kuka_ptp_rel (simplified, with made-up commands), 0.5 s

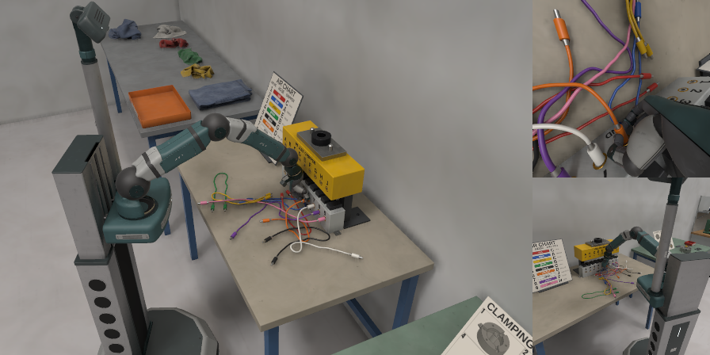R joints -26 59 72 29 -104, 685 258 867, 63 -35 -70, -31 71 -63, 2, tips 20 35 105, 19 58 108, 7 45 62. Torso joints 669. Base. Camera 517 -1315 2060, 0 83 -56, 100 0 -1

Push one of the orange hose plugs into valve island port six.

PTP_REL {A1 -0.01, A2 -1.89, A3 4.07, A4 -2.16, A5 -0.15}
GRIP(0.0)
SET_base({forward 0.4, left 0.0, turn_left 0.00})
